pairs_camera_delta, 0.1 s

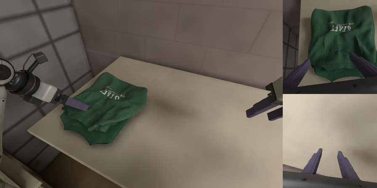R 367 63 420, 7 45 89, -98 -12 14, 50. L -278 32 547, 23 33 92, 90 29 -33, 128. Base. Head 0 42. Camera 1330, 0 -74 -67

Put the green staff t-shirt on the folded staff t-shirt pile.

R: position x=+0 y=+0 z=+0 | L: position x=+0 y=+6 z=-4 rotation rx=-0.5 ry=+0.0 rz=+0.0 grip=-28 | base forward=+0 left=+0 turn_left=+0.0
